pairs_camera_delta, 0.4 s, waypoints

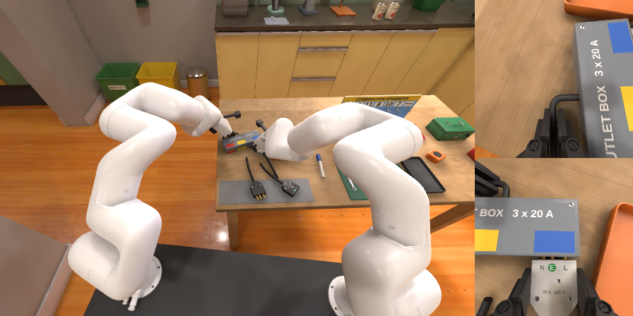R 116 -57 986, -20 20 96, 92 -30 25, 54. L -36 -127 1036, 46 35 82, 35 78 -53, 9. Camera 761, 0 -63 -78

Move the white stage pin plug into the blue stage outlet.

R: position x=-25 y=-9 z=-1 rotation rx=+1.3 ry=-1.0 rz=+1.3 grip=-10 | L: position x=+32 y=+18 z=-7 rotation rx=-1.6 ry=+3.8 rz=+2.5 grip=-8
